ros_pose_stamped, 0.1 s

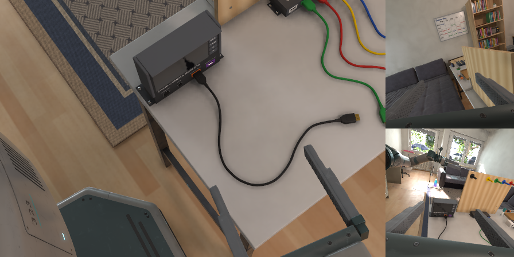R 421 -164 341, 15 95 -27, 99 -14 8, 128. L 557 459 375, 99 -4 -13, -6 -99 -14, 128. Camera 276 -298 1007, 14 34 -93, 87 -50 -6
right_pose: {position: {x: 0.4215, y: -0.1636, z: 0.3405}, orientation: {x: -0.584, y: -0.542, z: -0.476, w: 0.372}}
right_gripper: {position: 0.1280}
left_pose: {position: {x: 0.5567, y: 0.4589, z: 0.3750}, orientation: {x: -0.749, y: 0.067, z: -0.658, w: 0.034}}
left_gripper: {position: 0.1280}

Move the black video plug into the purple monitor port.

right_pose: {position: {x: 0.4222, y: -0.1640, z: 0.3658}, orientation: {x: -0.583, y: -0.542, z: -0.477, w: 0.372}}
left_pose: {position: {x: 0.5566, y: 0.4589, z: 0.4008}, orientation: {x: -0.749, y: 0.067, z: -0.659, w: 0.035}}
